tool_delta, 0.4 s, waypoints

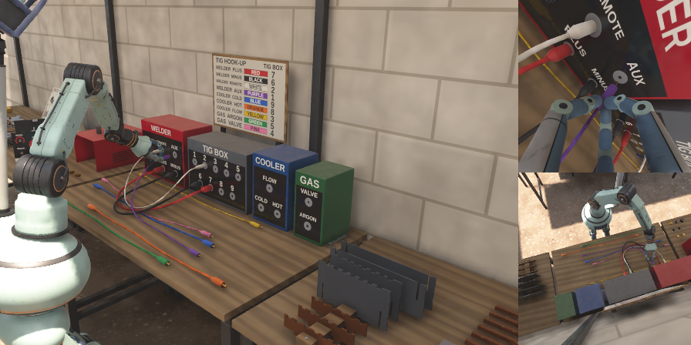R -426 623 1999, 60 59 53, 80 -43 -42, 6, tips 0 -13 146, 7 4 144, -9 7 146. Base. Camera 782, 0 33 94, 100 -1 0

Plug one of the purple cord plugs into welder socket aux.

R508502513499500501494t500503499i499499500m504496498 B500500500
